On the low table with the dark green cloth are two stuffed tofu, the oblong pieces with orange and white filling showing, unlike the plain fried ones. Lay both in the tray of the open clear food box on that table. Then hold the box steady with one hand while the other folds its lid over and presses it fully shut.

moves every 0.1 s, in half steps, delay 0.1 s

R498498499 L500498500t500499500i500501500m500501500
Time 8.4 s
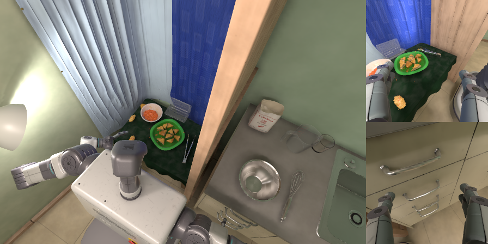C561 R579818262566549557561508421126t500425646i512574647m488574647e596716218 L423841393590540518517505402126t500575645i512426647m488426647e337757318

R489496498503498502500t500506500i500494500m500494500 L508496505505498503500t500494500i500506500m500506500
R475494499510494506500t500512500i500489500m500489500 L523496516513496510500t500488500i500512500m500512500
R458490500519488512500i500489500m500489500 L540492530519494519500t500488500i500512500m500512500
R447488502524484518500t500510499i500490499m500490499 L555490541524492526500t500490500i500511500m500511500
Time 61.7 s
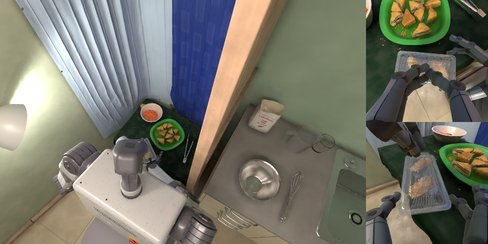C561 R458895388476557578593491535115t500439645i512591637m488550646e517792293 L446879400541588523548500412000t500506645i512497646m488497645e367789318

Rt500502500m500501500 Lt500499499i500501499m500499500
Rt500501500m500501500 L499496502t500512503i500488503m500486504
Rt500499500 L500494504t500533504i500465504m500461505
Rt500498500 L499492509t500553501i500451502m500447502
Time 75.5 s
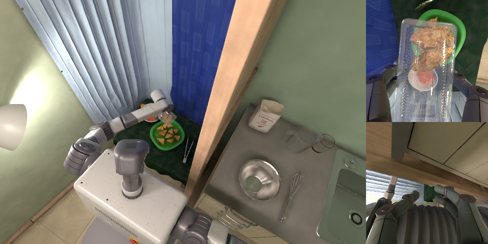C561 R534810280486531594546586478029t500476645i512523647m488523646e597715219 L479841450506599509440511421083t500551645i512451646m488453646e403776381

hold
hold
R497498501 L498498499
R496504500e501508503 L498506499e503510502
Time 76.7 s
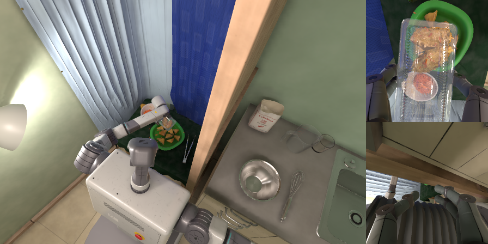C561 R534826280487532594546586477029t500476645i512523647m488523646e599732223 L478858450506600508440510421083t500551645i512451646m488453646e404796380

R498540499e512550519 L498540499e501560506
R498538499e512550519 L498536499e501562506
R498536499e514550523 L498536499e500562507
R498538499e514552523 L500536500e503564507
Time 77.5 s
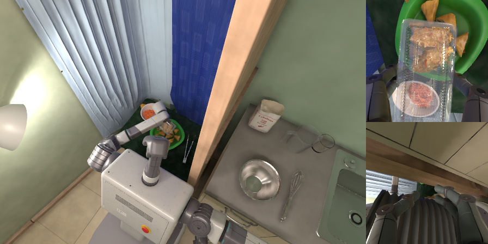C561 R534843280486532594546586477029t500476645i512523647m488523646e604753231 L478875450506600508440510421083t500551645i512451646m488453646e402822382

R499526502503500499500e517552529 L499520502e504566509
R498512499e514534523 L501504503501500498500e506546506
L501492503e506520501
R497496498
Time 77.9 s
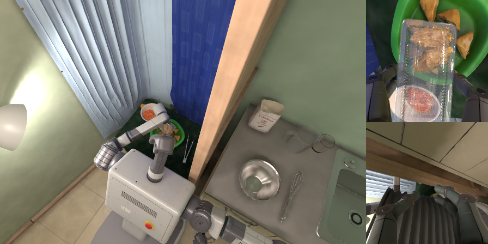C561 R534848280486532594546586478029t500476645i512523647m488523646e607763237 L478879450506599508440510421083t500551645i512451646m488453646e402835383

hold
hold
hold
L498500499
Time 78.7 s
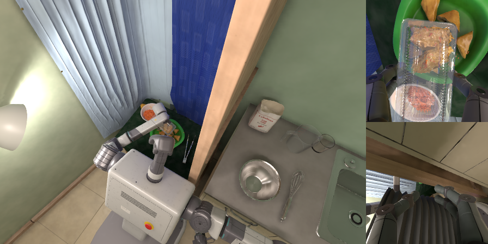C561 R534848280486531594546586478029t500476645i512523647m488523646e607763237 L479879450507599508440510421083t500551645i512451646m488453646e403835383

L538504568493500489500
L549506584491502485500
L555506598488500481500
L554506599488500481500
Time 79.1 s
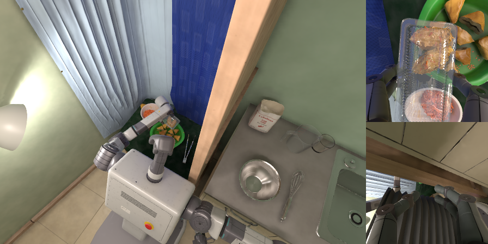C561 R534848280486532594546586478029t500476645i512523647m488523646e607763237 L487880465515599502440511421083t500551645i512451646m488453646e413831390

L551508595488500481500
L547512583490500482500
L532526558
L518542532499500494500
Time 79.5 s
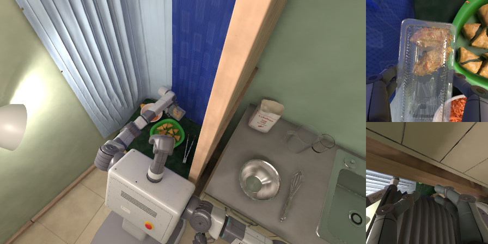C561 R534848280486532594546586478029t500476645i512523647m488523646e607763237 L498883484527596494442511419083t500551645i512451646m488453646e431819403

L506548513501500498500
L500544504
L497536498
L498530496
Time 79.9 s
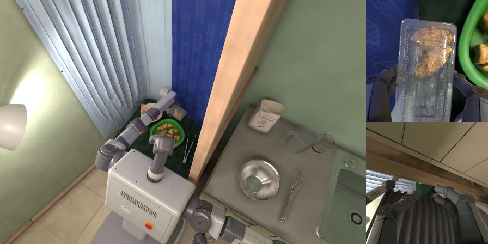C561 R534848280486532594546586478029t500476645i512523647m488523646e607763237 L500891487528596494442511419083t500551645i512451646m488453646e441812406

L497526498
L495522497
L496512495
hold
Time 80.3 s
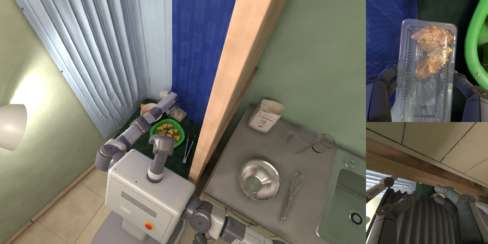C561 R534848280486531594546586478029t500476645i512523647m488523646e607763237 L500897487528596494442512419083t500552645i512451646m488453646e447808407

L494510494
hold
hold
hold
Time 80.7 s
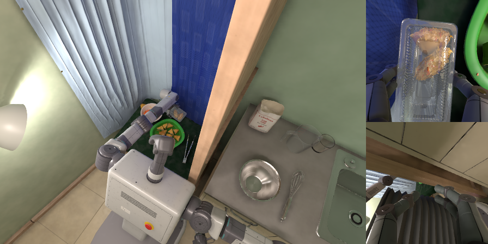C561 R534848280486532594546586478029t500476645i512523647m488523646e607763237 L500897487527596493442511419082t500551645i512451646m488453646e450805408

hold
hold
hold
L498506496t500494501i500505500m500503500
L499504497t500499500i500501500m500501500e518484502
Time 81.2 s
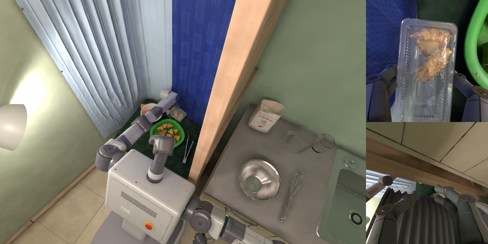C561 R534848280486532594546586478029t500476645i512523647m488523646e607763237 L500897487527596493442510419082t500551645i512451646m488453646e450805408

L499502497t500501500i500499500m500499500e516486501
L498502496t500501500i500499500m500498500
Lt500501500i500498500m500498500
L498502496t500502500i500498500m500497500
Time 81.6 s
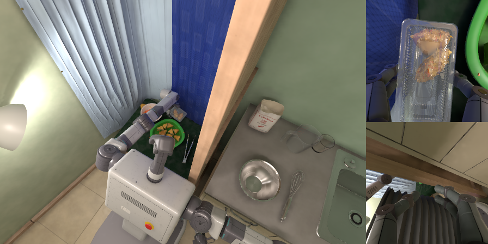C561 R534848280486532594546586478029t500476645i512523647m488523646e607763237 L500897487527596493442511419086t500553644i512449646m488451646e453802409

L504498498t500507500i500493500m500492500e492498505
Lt500510501i500487500m500488500e489492510
L497494501t500511501e463498517
L490482496t500510500i500495500e420514523
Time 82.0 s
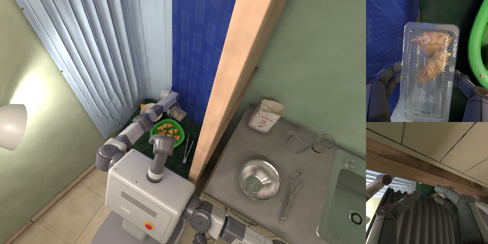C561 R534848280486532594546586478029t500476645i512523647m488523646e607763237 L501897488527596494442511420098t500559644i512443647m488444647e452801410

L490472489t500503500e408522518
L493454489t500498500e423512514
L497442489i500501500
L492440486503500499500
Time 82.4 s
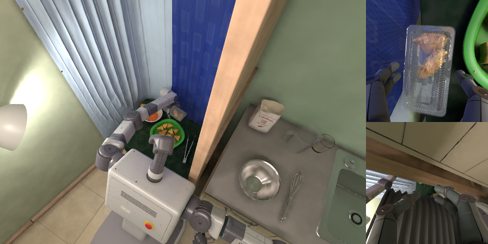C561 R534848280486532594546586478029t500476645i512523647m488523646e607763237 L500893488528596494442512419111t500566645i512437647m488439646e435803414

L483446475510500499500
L473452460517498499500t500499500
L467452447522498499500
L462450436526498500500
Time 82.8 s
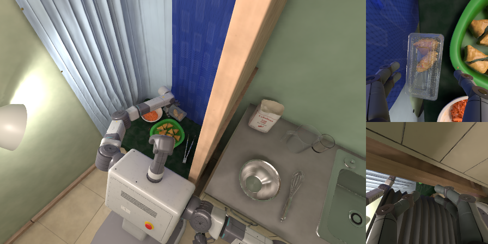C561 R534848280486532594546586478029t500476645i512523647m488523646e607763237 L497882484527596501443517420109t500564645i512438646m488439646e415804415

L458448431529498499500
L454446427529498499500
L457448429528498501500
L462454436526498500500
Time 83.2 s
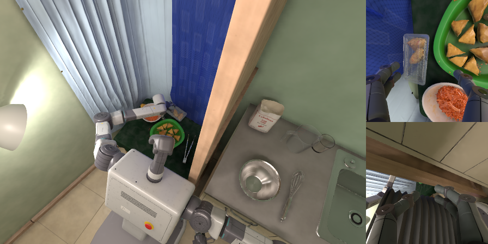C561 R534848280486531594546586478029t500476645i512523647m488523646e607763237 L488872471527594521444533424108t500563645i512438646m488439646e390803410

L471466452519498500500e450482483
L480476468512500500500
L492488486504500500500
hold
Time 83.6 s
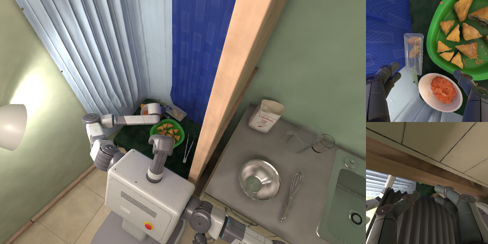C561 R534848280486532594546586478029t500476645i512523647m488523646e607763237 L482864461526590535445544429108t500563645i512438646m488439646e378799405

hold
hold
hold
L498496499
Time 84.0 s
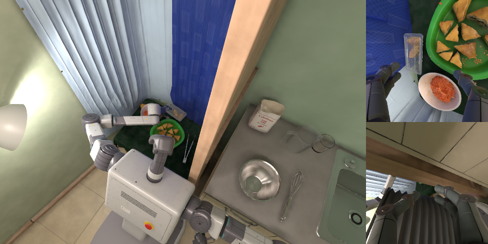C561 R534848280486532594546586478029t500476645i512523647m488523646e607763237 L482864460526590535445544429108t500563645i512438646m488439646e377799405

hold
hold
hold
hold
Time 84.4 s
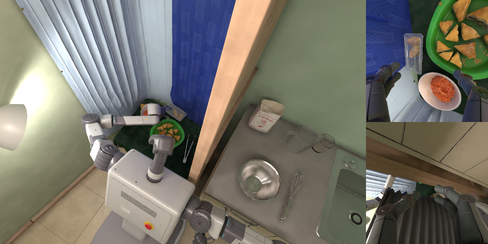C561 R534848280486532594546586478029t500476645i512523647m488523646e607763237 L482864460526590535445544429108t500563645i512438646m488439646e377799405

done
